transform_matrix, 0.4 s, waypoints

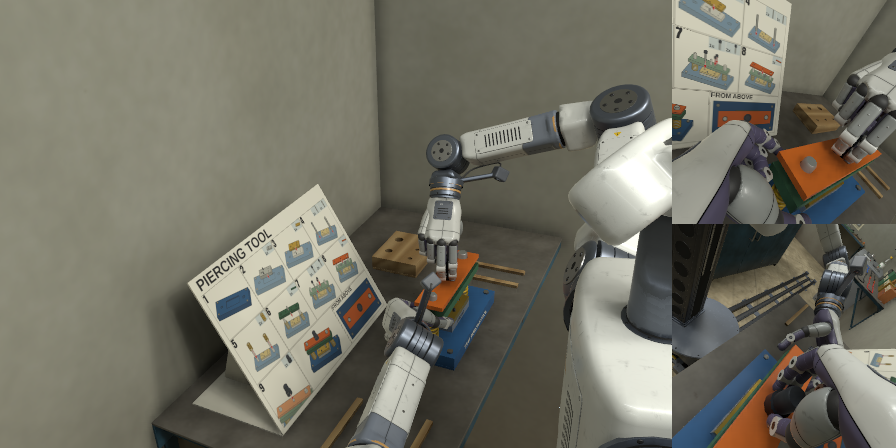R 314 -494 955, -1 -1 -100, 3 100 -1, 22, tips 15 29 124, 24 66 125, 6 67 125, -10 40 63, -21 40 57. L 342 -397 914, -44 -77 -47, -87 49 0, 47, tips 15 -5 124, 15 -89 126, 6 -43 74, -10 -40 67, -21 -39 60. Base. Camera 218 643 1632, 24 -86 -45, -97 -24 -6
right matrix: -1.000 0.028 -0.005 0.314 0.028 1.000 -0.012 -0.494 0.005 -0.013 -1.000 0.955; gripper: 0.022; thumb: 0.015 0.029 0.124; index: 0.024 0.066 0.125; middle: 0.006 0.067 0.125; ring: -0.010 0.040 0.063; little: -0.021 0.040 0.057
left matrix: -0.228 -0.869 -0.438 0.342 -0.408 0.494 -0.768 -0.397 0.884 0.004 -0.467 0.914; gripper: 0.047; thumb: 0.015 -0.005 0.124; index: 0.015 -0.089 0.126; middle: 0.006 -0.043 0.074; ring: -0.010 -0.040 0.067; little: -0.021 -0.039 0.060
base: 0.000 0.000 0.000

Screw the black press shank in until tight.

right matrix: -0.660 0.752 -0.004 0.314 0.752 0.660 -0.006 -0.494 -0.002 -0.007 -1.000 0.956; gripper: 0.007; thumb: 0.018 0.054 0.114; index: 0.022 0.051 0.121; middle: 0.005 0.053 0.119; ring: -0.010 0.040 0.060; little: -0.021 0.040 0.054
left thumb: 0.015 -0.004 0.124
